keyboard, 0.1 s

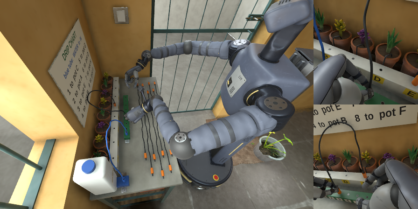R -122 592 662, 8 65 -75, -99 0 -11, 8, tips 15 30 124, 15 64 125, 6 43 74, -10 40 66, -21 39 60. L -144 685 506, -52 76 40, 62 1 78, 0, tips 15 -39 124, 16 -55 126, 6 -45 63, -10 -42 57, -22 -41 51. Base. Camera 751, 4 75 66, 100 -6 0

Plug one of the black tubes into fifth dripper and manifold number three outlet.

L> f4
